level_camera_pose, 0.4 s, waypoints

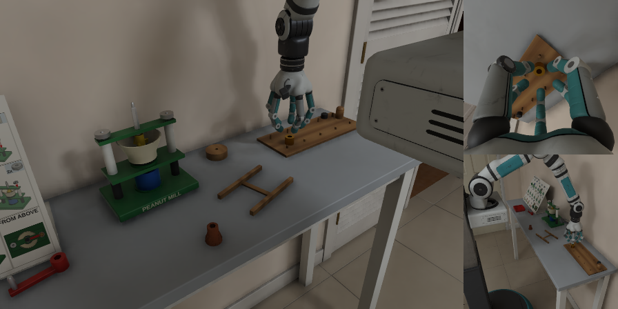R 140 368 806, 0 100 -1, -30 1 95, 46, tips 0 -31 146, 29 -9 147, 18 26 146, -18 25 146, -29 -10 146. Base. Camera 1288, -2 49 87, 100 4 0
R535592451500600499470501595046t500500500i500500500m500500500r500500500l500500500 B500500500

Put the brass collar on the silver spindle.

R536596452500600500470500595047t500501500m500501500r499500500
